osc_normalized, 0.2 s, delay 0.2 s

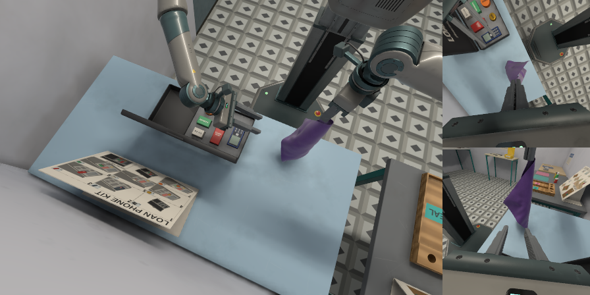R 544 -175 180, -23 82 -53, 96 26 0, 46. L 504 2 322, 0 0 -100, -95 32 0, 2. Base. Camera 905 -177 903, -30 -10 -95, -41 91 3

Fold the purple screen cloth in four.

[0.000, 0.000, 0.000, 0.000, 0.000, 0.000, 0.29, -0.017, 0.014, 0.050, 0.000, -0.002, 0.067, 1.00, 0.000, 0.000, 0.000]
